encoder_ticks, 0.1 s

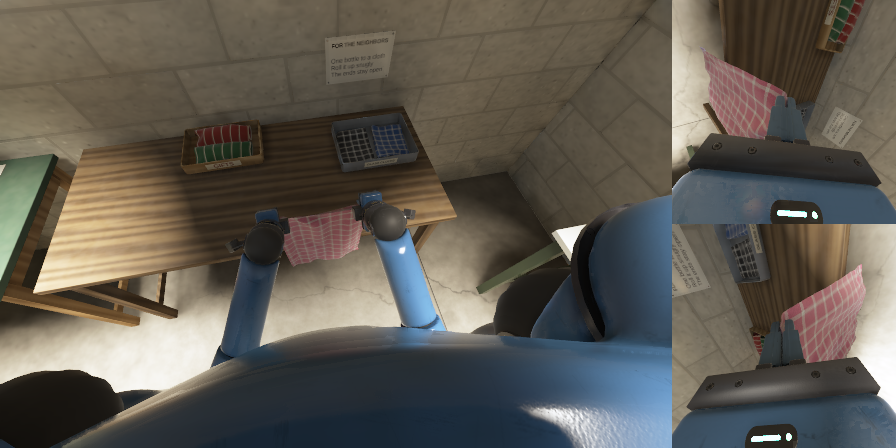R joints -11 -12 132 -8 -77 -81, 487 -168 293, 70 0 -72, -72 0 -70, 6. L joints -27 -7 128 -19 -80 -66, 485 87 291, 69 0 -72, 72 1 69, 2. Torso joints 845. Base. Camera 93 -13 932, 47 -9 -88, -19 -98 0
1927,1917,3546,1961,1175,1130,6,1739,1963,3501,1834,1133,1297,2,845,0,0,2048

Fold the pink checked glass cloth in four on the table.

1937,1953,3506,1971,1172,1123,4,1760,1995,3462,1848,1141,1281,3,845,0,0,2048
